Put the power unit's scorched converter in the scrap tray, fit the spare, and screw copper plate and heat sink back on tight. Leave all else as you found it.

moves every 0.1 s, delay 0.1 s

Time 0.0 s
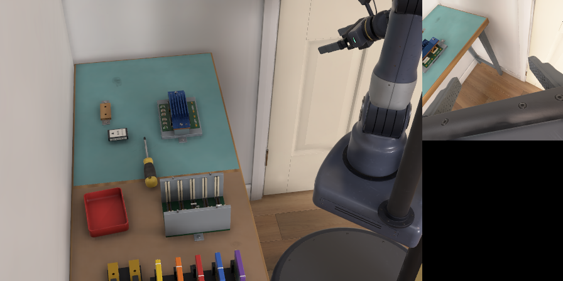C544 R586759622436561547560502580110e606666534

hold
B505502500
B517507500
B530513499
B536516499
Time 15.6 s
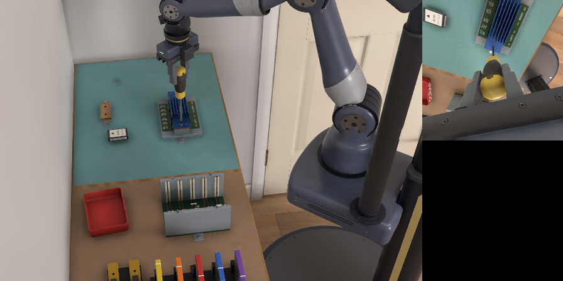C544 R476761581500600499566500575031e552675556

hold
hold
R502498501500503501500
R502495500500509501500
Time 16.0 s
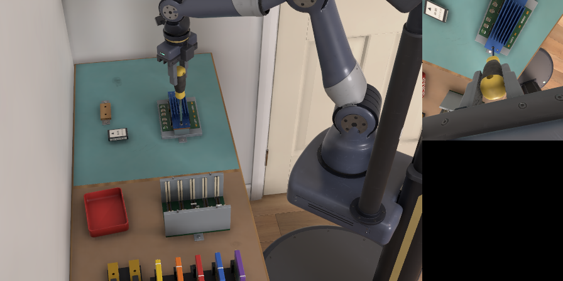C544 R475761581501600500563500577031e552675556

R502494500500529500500
R502496501500548499500
R503499501500556500500
R503499501500559500500
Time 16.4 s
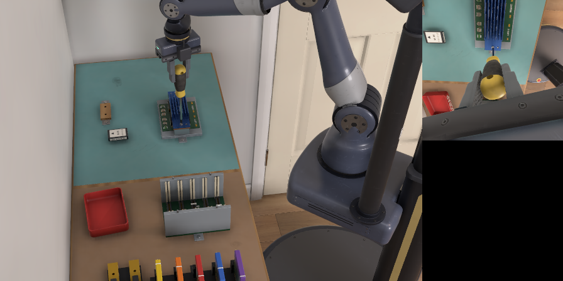C544 R476760581500600500593500536031e553675556

R503499501499558500500
R502499500499559500500
R502499500500559499500
R502499499500559499500
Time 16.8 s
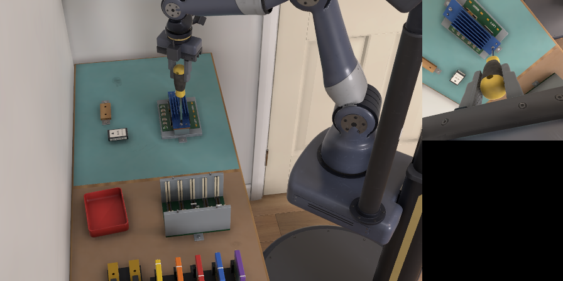C544 R477760581500600500588500452031e554674556

R502500499499559500500
R502499499499558500500
R502499499500559500500
R501499499500558500500
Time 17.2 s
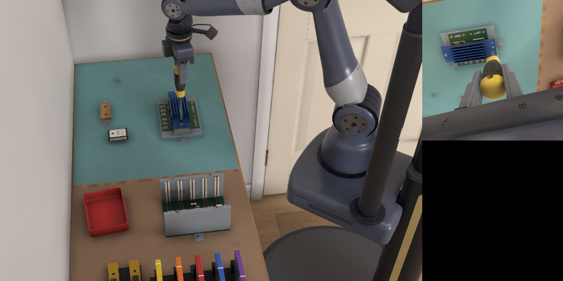C544 R477760581500600500518500402031e554674556

R501499498499559500500
R501499499499560500500
R501499499500560500500
R500499499500559500500
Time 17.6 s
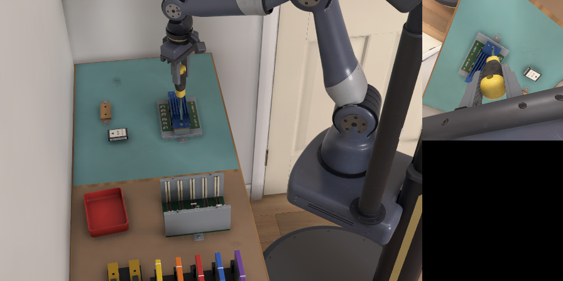C544 R477760580500600500435500424031e554674555

R499499499499558500500
R499500500499558500500
R500500500500559500500
R500499500500559500500
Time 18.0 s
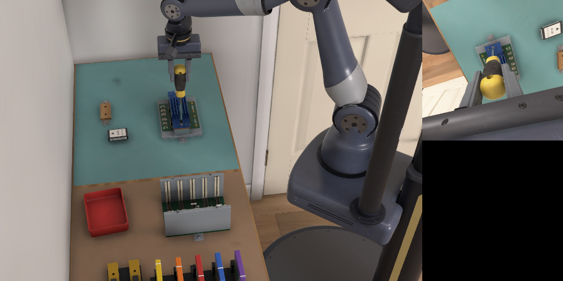C544 R476760580500600500400500501031e554674555

R500498500500559500500
R499500501499556500500
R500503501499534500500
R501506501500509500500
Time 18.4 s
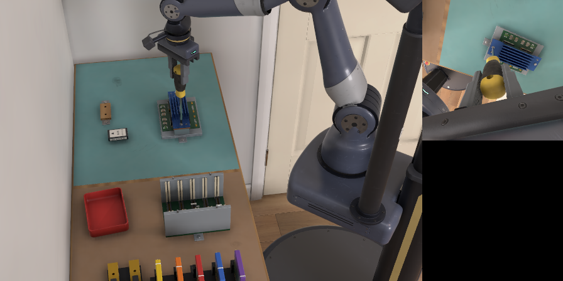C544 R476760580500600500432500573031e553674555

R502504500501477500500
R502502499500453500500
R503502500500442500500
R503502500500440500500
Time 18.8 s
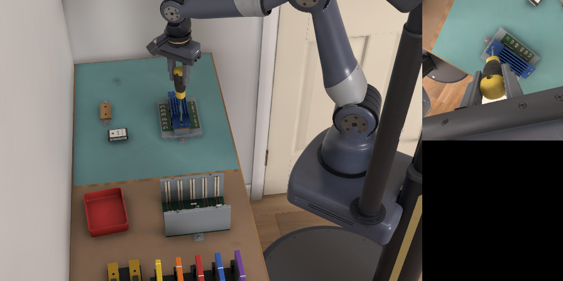C544 R476761580500600500408500540031e553674556

R503502500500439500500
R502502500500439500500
R502502501500440500500
R502502501500439500500
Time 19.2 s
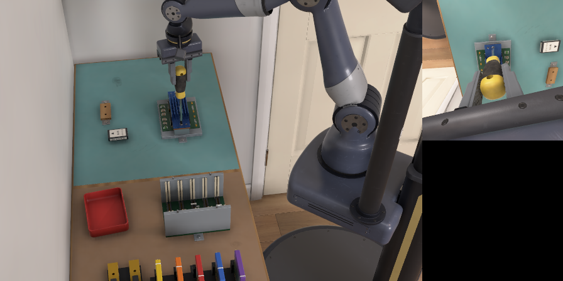C544 R477761580500600500411500454031e554674555

R502502501500438500500
R502502501500440500500
R502502502500440500500
R502502502500440500500
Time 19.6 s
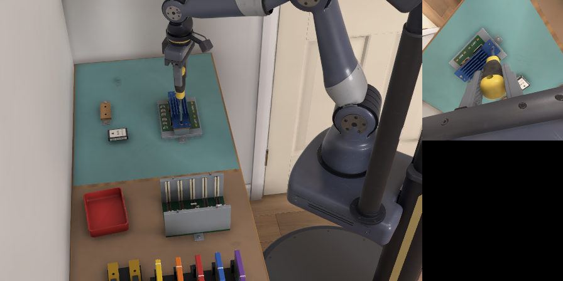C544 R477761580500600500480500402031e554674556

R501502502501439500500
R501502501501439500500
R500502501501439500500
R500502501501439500500
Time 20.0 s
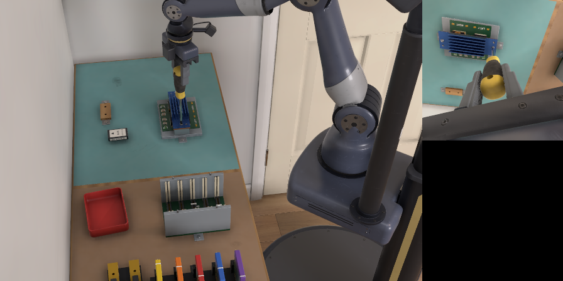C544 R477761581499600500564500423031e554674556

R500502501500439500500
R500502501500440500500
R499502500501439500500
R499502500501440500500
